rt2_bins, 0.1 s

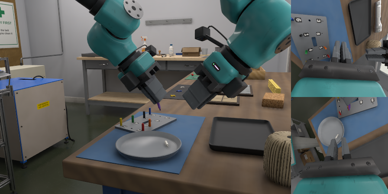R 706 -116 104, -12 68 -72, 98 -2 -18, 14. L 753 10 88, 37 -50 -78, -21 -86 46, 4. Camera 249 -349 224, 77 61 -22, 62 -79 -2

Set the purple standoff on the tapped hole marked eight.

0 128 125 130 125 142 113 218 135 130 125 148 118 104 255
